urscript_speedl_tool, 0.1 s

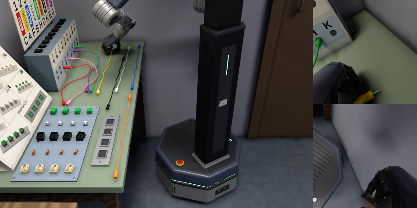R 387 837 1532, 24 86 -44, -41 50 76, 9, tips 18 30 107, 18 65 108, 6 43 74, -10 40 66, -21 39 60. L -281 756 1576, 1 97 23, 100 0 -3, 10, tips 17 -29 106, 18 -65 107, 6 -44 74, -10 -40 66, -21 -39 60. Base. Camera 1531, -2 58 81, 100 4 0

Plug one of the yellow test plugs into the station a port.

speedl(in_tool([0.000, 0.000, 0.000, 0.00, 0.00, 0.00]), a=5) # right
rq_move(230) # right
set_thumb([0.000, 0.000, 0.000]) # right
set_index([0.000, 0.000, 0.000]) # right
set_middle([0.000, 0.000, 0.000]) # right
set_ring([0.000, 0.000, 0.000]) # right
set_little([0.000, 0.000, 0.000]) # right
speedl(in_tool([0.000, 0.000, 0.000, 0.00, 0.00, 0.00]), a=5) # left
rq_move(238) # left
set_thumb([-0.010, -0.030, 0.000]) # left
set_index([0.001, 0.035, 0.000]) # left
set_middle([0.000, 0.000, 0.000]) # left
set_ring([0.000, 0.000, 0.000]) # left
set_little([0.000, 0.000, 0.000]) # left
set_base([0.000, 0.000, 0.00])
